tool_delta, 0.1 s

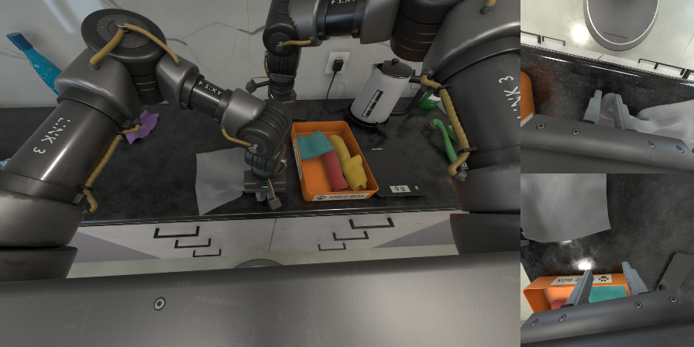R 59 399 470, 0 100 0, -22 0 97, 53. L 12 503 248, 0 100 0, -100 0 -3, 22. Base. Head -3 56. Camera 523, 0 83 56, 100 0 0

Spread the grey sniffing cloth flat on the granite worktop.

R500500500501500500500 L501494501501500496508 B500500500
